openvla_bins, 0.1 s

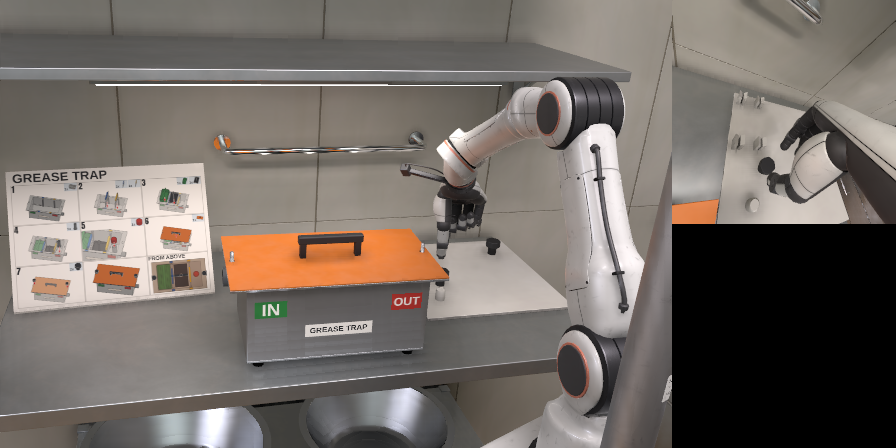R 252 47 1609, -7 93 37, 26 -34 90, 29, tips 22 30 176, 22 99 178, 9 62 105, -14 58 93, -30 56 84. Base. Camera 761, 5 -92 -38

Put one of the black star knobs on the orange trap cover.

128 130 129 128 128 128 59 128 128 128 128 128 128 128 128 128 128 128 128 128 128 128 128 128 128
